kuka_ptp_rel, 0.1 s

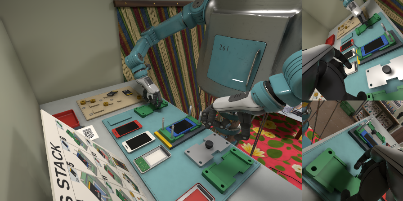R joints 47 57 -63 105 94 -60 -62, 379 -201 32, 0 0 -100, -9 100 0, 35, tips 15 13 111, 16 81 112, 6 43 74. L joints 36 43 -27 120 73 -84 -23, 414 171 151, 0 0 -100, -33 94 0, 40, tips 15 -9 116, 15 -84 117, 6 -43 74. Torso joints 320. Base. Camera 752 323 443, -49 -70 -52, -82 57 0

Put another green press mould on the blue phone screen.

R: PTP_REL {A1 -0.39, A2 -0.48, A3 -0.19, A4 -0.82, A5 -0.21, A6 0.36, A7 -0.58}
R: GRIP(34.3)
